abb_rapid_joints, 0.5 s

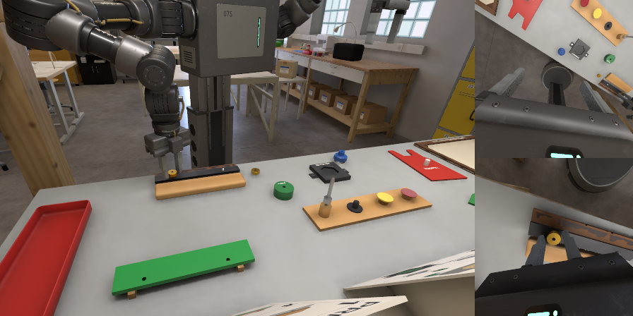R joints 93 64 -119 129 -68 -15 -40, 350 -394 40, 0 0 -100, -20 98 0, 34. L joints 131 17 -114 85 -84 39 152, 546 185 385, 0 0 -100, 0 -100 0, 110. Torso joints 796. Camera 930 -590 414, -70 52 -49, 58 81 3
T_ROB_R: MoveAbsJ [93.0,64.3,-119.3,128.9,-68.0,-15.0,-40.2], vmax, fine, tool0;
T_ROB_R: g_MoveTo 34.2;
T_ROB_L: MoveAbsJ [130.8,17.4,-114.3,85.5,-83.8,39.3,151.8], vmax, fine, tool0;
T_ROB_L: g_MoveTo 110.0;
Set_torso [795.8];

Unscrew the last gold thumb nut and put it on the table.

T_ROB_R: MoveAbsJ [91.4,64.5,-117.6,129.0,-68.7,-15.9,26.2], vmax, fine, tool0;
T_ROB_L: MoveAbsJ [130.7,17.5,-114.2,85.7,-83.7,39.1,152.0], vmax, fine, tool0;
Set_torso [797.6];
